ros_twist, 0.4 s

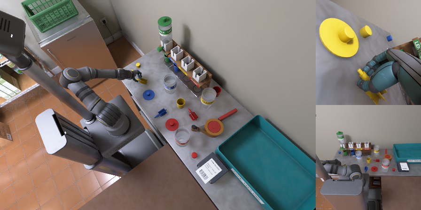R 353 281 23, 10 -17 -98, 87 49 0, 21, tips 13 22 104, 17 55 105, 3 56 105. Base. Camera 133 -492 1082, 17 42 -89, 81 -58 -12

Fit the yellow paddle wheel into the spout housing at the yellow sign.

twist: {linear: {x: 0.000, y: 0.000, z: 0.000}, angular: {x: 0.00, y: 0.00, z: 0.00}}
gripper: {position: 0.011}
thumb: {thumb_x: 0.000, thumb_y: 0.007, thumb_z: 0.000}
index: {index_x: 0.000, index_y: -0.011, index_z: 0.000}
middle: {middle_x: 0.000, middle_y: -0.013, middle_z: 0.000}
cmd_vel: {linear: {x: 0.000, y: 0.000}, angular: {z: 0.000}}
